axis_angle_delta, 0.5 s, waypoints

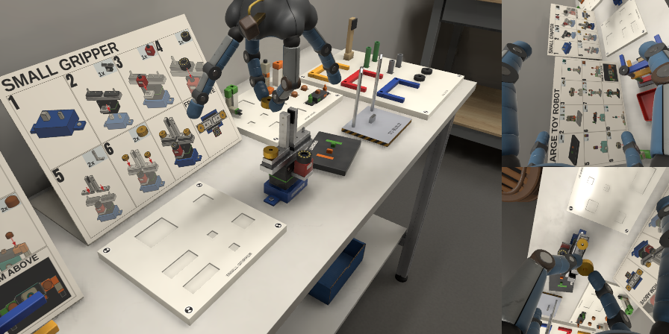R 706 -105 1070, 1 1 -100, 94 -35 0, 20, tips 0 -20 179, 129 0 170, 0 20 178, -130 0 169. L 658 499 1186, 51 -70 -50, -86 -48 -19, 195, tips 0 110 179, 110 0 179, 0 -110 179, -110 0 179. Camera 296 391 1387, 55 -60 -58, -75 -67 -1

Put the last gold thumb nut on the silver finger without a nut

right position: 0.0 -9.4 -3.3; rotation: -0.31 0.46 0.83 1.4; gripper: 0.6; thumb: 0.0 0.4 -0.2; index: 0.1 0.0 0.0; middle: 0.0 -0.4 -0.2; ring: 0.0 0.0 0.0
left position: 0.0 0.0 0.0
